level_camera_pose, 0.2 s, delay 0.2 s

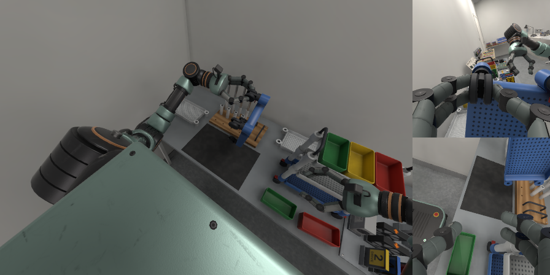R 326 451 128, -52 70 48, 40 -30 87, 49, tips 0 -33 145, 12 33 146, -12 33 146. L 150 319 412, 86 2 -50, -48 34 -81, 21, tips 0 19 144, 12 -19 146, -12 -19 146. Base. Head 37 55. Camera 768, 0 82 57, 100 0 0
R582613282448570548540470587049t500500500i500500500m500500500 L537580353586502450452534419021t500500500i500500500m500500500 B500500500 E500500

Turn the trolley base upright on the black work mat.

R587591295434549557540459582050 L553570342583497444448534421006t500467481i500530486m500529486
